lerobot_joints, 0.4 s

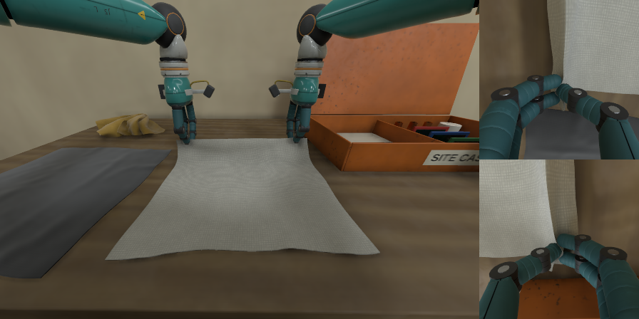R joints 95 41 -75 61 89 -84 41, 613 -152 62, 0 1 -100, 100 0 0, 0, tips 0 -6 142, 12 6 144, -12 6 144. L joints 92 40 -69 65 -96 86 -136, 604 141 61, 0 -1 -100, -100 -2 0, 0, tips 0 5 142, 12 -6 144, -12 -6 144. Torso joints 447. Base. Head 0 28. Camera 196 0 215, 88 0 -47, 0 -100 0
{"right_j1.pos": 95.3, "right_j2.pos": 40.7, "right_j3.pos": -74.6, "right_j4.pos": 61.4, "right_j5.pos": 88.8, "right_j6.pos": -83.8, "right_j7.pos": 40.8, "right_grip.pos": 0, "right_thumb_x.pos": 0.0, "right_thumb_y.pos": -5.7, "right_thumb_z.pos": 142.5, "right_index_x.pos": 11.5, "right_index_y.pos": 6.0, "right_index_z.pos": 144.5, "right_middle_x.pos": -11.5, "right_middle_y.pos": 6.5, "right_middle_z.pos": 144.4, "left_j1.pos": 92.2, "left_j2.pos": 40.3, "left_j3.pos": -68.6, "left_j4.pos": 64.8, "left_j5.pos": -96.0, "left_j6.pos": 86.5, "left_j7.pos": -135.6, "left_grip.pos": 0, "left_thumb_x.pos": 0.0, "left_thumb_y.pos": 5.4, "left_thumb_z.pos": 142.4, "left_index_x.pos": 11.5, "left_index_y.pos": -5.6, "left_index_z.pos": 144.1, "left_middle_x.pos": -11.5, "left_middle_y.pos": -5.7, "left_middle_z.pos": 144.0, "t1.pos": 446.5, "forward.pos": 0.0, "left.pos": 0.0, "turn_left.pos": 0.0, "pan.pos": 0.1, "tilt.pos": 28.0}

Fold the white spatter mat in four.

{"right_j1.pos": 96.2, "right_j2.pos": 45.1, "right_j3.pos": -73.3, "right_j4.pos": 70.0, "right_j5.pos": 89.7, "right_j6.pos": -86.5, "right_j7.pos": 45.5, "right_grip.pos": 0, "right_thumb_x.pos": 0.0, "right_thumb_y.pos": 12.1, "right_thumb_z.pos": 132.4, "right_index_x.pos": 11.5, "right_index_y.pos": -9.0, "right_index_z.pos": 137.3, "right_middle_x.pos": -11.5, "right_middle_y.pos": -8.4, "right_middle_z.pos": 137.1, "left_j1.pos": 93.1, "left_j2.pos": 44.2, "left_j3.pos": -67.6, "left_j4.pos": 73.0, "left_j5.pos": -94.5, "left_j6.pos": 89.2, "left_j7.pos": -131.0, "left_grip.pos": 0, "left_thumb_x.pos": 0.0, "left_thumb_y.pos": -12.3, "left_thumb_z.pos": 132.1, "left_index_x.pos": 11.5, "left_index_y.pos": 7.7, "left_index_z.pos": 137.7, "left_middle_x.pos": -11.5, "left_middle_y.pos": 8.3, "left_middle_z.pos": 137.0, "t1.pos": 446.6, "forward.pos": 0.0, "left.pos": -0.2, "turn_left.pos": 0.0, "pan.pos": 0.1, "tilt.pos": 28.0}
